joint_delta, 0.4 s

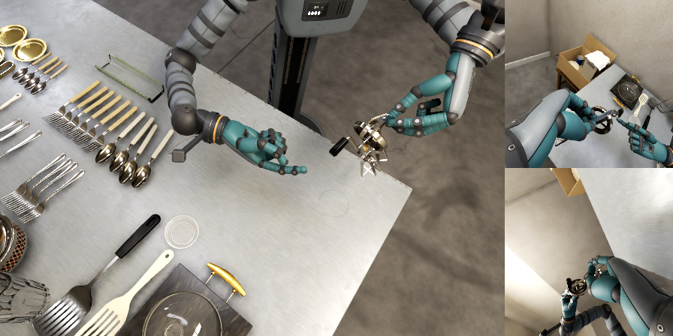R joints 17 46 -2 98 126 -58 97, 482 -171 1030, 20 79 58, 48 44 -76, 0, tips 32 78 94, 29 110 121, 5 40 64, -10 38 59, -22 38 54. L joints 76 24 -35 97 68 -92 90, 500 0 1091, -8 -79 -61, -94 -15 32, 0, tips 15 -41 124, 24 -51 125, 4 -52 124, -11 -42 56, -22 -42 51. Torso joints 651. Camera 780 -293 1525, -45 8 -89, 15 99 2

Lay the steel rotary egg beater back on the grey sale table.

R676522368390425475631500t500500500i500501500m500500500r500500500l501500501 L497476467492400528584500t505474488i495515493m500510495r500500500l501501501
